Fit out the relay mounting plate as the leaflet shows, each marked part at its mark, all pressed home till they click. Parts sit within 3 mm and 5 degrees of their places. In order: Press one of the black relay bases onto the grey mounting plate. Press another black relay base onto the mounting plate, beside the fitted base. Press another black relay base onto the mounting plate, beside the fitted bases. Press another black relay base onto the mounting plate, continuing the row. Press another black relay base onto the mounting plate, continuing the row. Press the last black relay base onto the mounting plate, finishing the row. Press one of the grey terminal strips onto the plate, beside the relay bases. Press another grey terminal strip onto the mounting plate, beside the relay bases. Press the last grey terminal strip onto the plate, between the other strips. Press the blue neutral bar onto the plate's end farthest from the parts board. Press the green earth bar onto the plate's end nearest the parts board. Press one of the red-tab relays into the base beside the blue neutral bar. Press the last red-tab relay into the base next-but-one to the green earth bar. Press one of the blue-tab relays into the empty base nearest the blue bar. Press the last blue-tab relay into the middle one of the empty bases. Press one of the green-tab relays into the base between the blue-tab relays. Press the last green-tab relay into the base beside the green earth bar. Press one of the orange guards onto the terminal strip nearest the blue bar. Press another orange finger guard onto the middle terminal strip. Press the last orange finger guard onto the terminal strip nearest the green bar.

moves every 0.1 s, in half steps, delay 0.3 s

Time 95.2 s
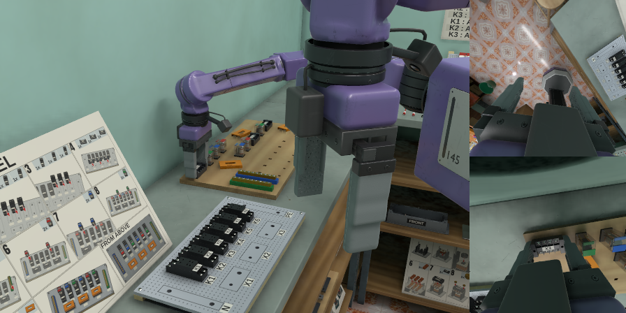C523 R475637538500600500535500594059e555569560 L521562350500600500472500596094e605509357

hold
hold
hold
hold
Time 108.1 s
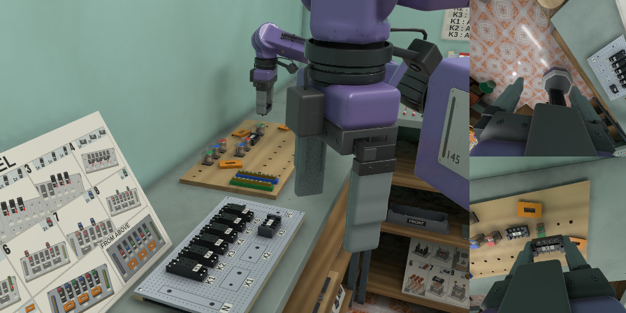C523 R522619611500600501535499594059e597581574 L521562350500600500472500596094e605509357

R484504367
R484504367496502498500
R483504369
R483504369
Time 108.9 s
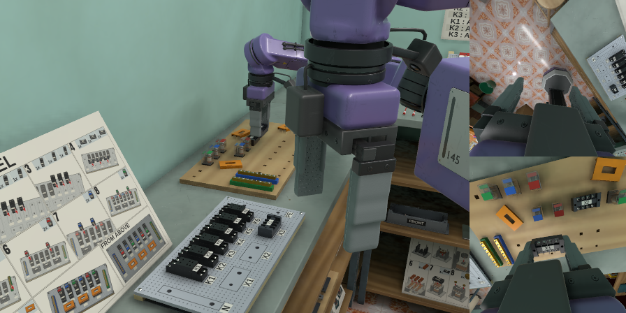C523 R516620564500600501537499593059e598579574 L521562350500600500472500596094e605509357

R483504369
R485504370
R484502367
R486502368499502502500
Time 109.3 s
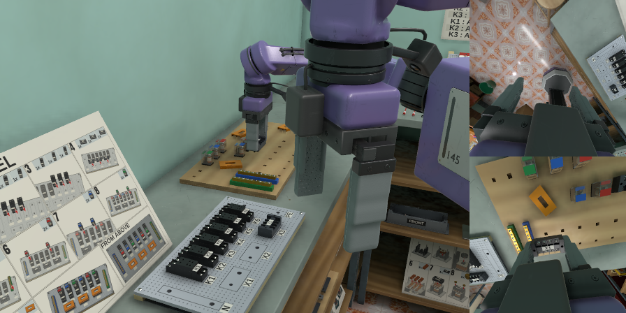C523 R513620540500600501537499593059e589575574 L521562350500600500472500596094e605509357

R485502370
R485504370
R483504369
R483504369
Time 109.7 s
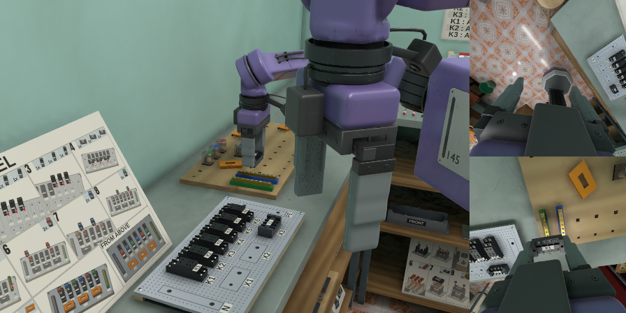C523 R510621516500600501538499592059e574570570 L521562350500600500472500596094e605509357

R483502369
R483502369497502501500
R483502369
R483502369
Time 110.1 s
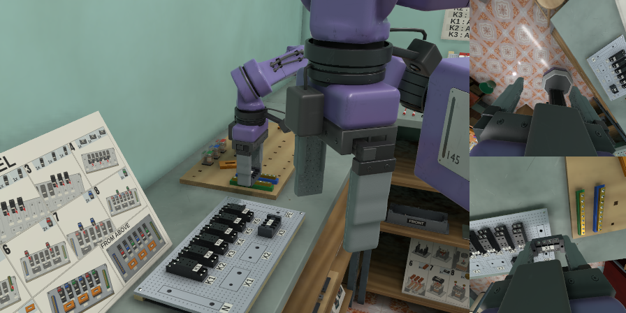C523 R507622493500600501539499592059e556565560 L521562350500600500472500596094e605509357

R483502369e433484397
R483502369e440492391
R485504370497502501500e449494386
R485504370e458496382
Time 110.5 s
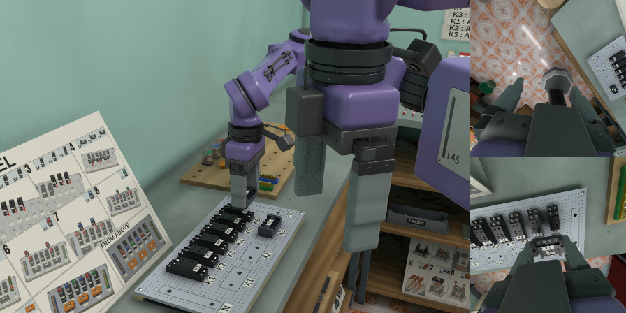C523 R504622469500600501539499592059e541559544 L521562350500600500472500596094e605509357

R485506374499502502500e468496382
R484508381e477502386
R488514406e486508410
R492520435e492516437
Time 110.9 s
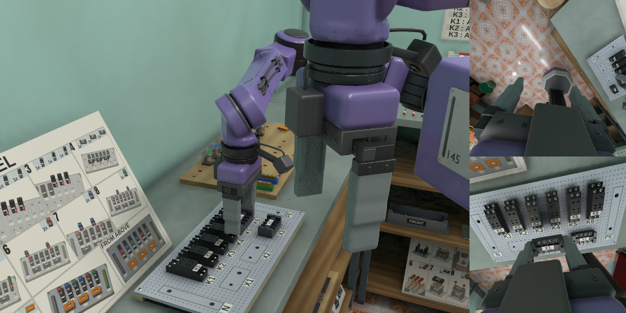C523 R501623446501600501540499592059e531557523 L521562350500600500472500596094e605509357

R495516467
R497508488
hold
hold
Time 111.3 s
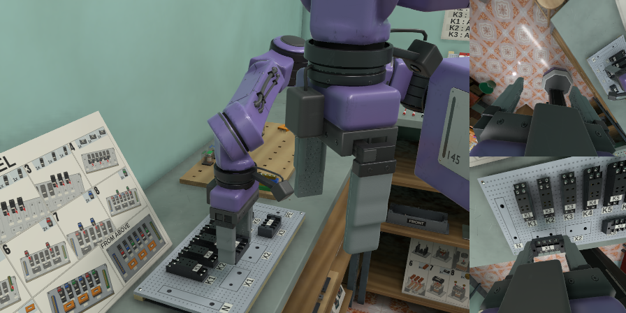C523 R499625427500600501540499592059e528559505 L521562350500600500472500596094e605509357

hold
R502516501
R502530501
R502538501
